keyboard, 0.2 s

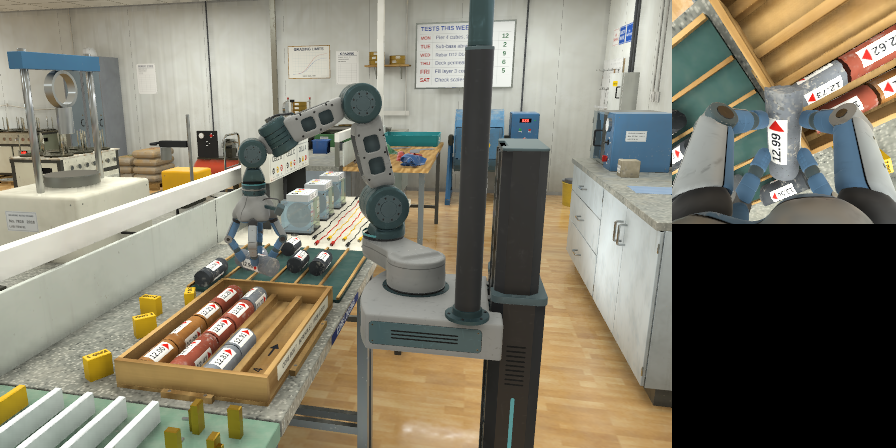R -206 414 1357, -1 100 0, -100 -1 -2, 55, tips 0 -37 156, 37 0 157, 0 37 156, -37 0 156. Base. Camera 537, 0 24 97, 100 1 0

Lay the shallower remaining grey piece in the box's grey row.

> d5 s35 q19 x15
